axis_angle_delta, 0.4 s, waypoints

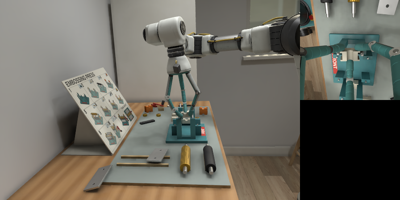R 429 -152 119, -11 2 -99, 76 -64 -10, 25, tips 0 -18 199, 15 8 199, -18 10 199. Base. Camera 556 721 379, -1 -97 -23, -100 2 -6

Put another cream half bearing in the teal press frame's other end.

position: 0.2 0.0 -0.7; rotation: -0.09 -1.00 0.03 1.0; gripper: 1.1; thumb: 0.0 0.1 0.0; index: -0.4 -0.1 -0.1; middle: 0.6 -0.4 -0.2
base: 0.0 0.0 0.0
